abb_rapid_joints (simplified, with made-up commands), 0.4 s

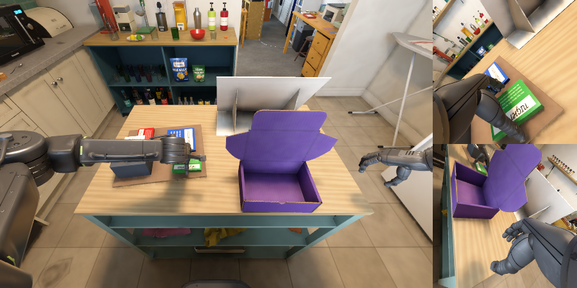R joints 27 106 -47 104 133 -43 -58, 400 -458 994, 0 0 -100, 76 64 0, 51, tips 12 8 104, 17 71 106, 3 71 106, -11 71 102, -23 73 92. L joints 82 38 -105 109 38 -69 90, 527 108 895, 0 0 -100, -100 -5 0, 81, tips 12 10 103, 18 -89 104, 3 -90 105, -11 -90 102, -23 -86 87. Torso joints 747. Base. Head 0 47. Camera 133 -1 1417, 68 0 -73, 0 -100 0
T_ROB_R: MoveAbsJ [26.7,106.4,-46.8,104.2,133.5,-42.6,-57.6], v10, fine, tool0;
T_ROB_R: g_MoveTo 50.7;
T_ROB_R: Set_thumb [12.5,7.6,104.2];
T_ROB_R: Set_index [17.4,71.0,105.6];
T_ROB_R: Set_middle [3.4,70.8,105.7];
T_ROB_R: Set_ring [-10.8,71.3,102.2];
T_ROB_R: Set_little [-23.0,72.9,92.2];
T_ROB_L: MoveAbsJ [81.6,37.8,-104.8,109.4,37.7,-69.4,90.1], v10, fine, tool0;
T_ROB_L: g_MoveTo 80.6;
T_ROB_L: Set_thumb [12.4,10.5,103.2];
T_ROB_L: Set_index [18.1,-89.1,104.2];
T_ROB_L: Set_middle [3.3,-89.7,105.4];
T_ROB_L: Set_ring [-10.7,-90.0,101.7];
T_ROB_L: Set_little [-23.2,-86.1,86.7];
Set_torso [746.8];
Set_base [0.0,0.0,0.0];
Set_head [0.0,46.9];

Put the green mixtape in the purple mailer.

T_ROB_R: g_MoveTo 51.1;
T_ROB_R: Set_thumb [12.5,7.7,104.2];
T_ROB_R: Set_index [18.2,71.5,105.6];
T_ROB_R: Set_middle [2.9,71.6,105.5];
T_ROB_R: Set_ring [-10.8,70.9,101.5];
T_ROB_L: MoveAbsJ [79.9,37.3,-105.1,108.1,36.1,-68.9,90.9], v40, fine, tool0;
T_ROB_L: g_MoveTo 80.0;
T_ROB_L: Set_thumb [12.5,10.6,103.4];
T_ROB_L: Set_index [18.0,-88.8,104.7];
T_ROB_L: Set_middle [3.3,-89.2,105.3];
T_ROB_L: Set_ring [-10.7,-90.1,101.7];
T_ROB_L: Set_little [-23.5,-88.0,86.3];
Set_base [-0.1,0.0,0.0];
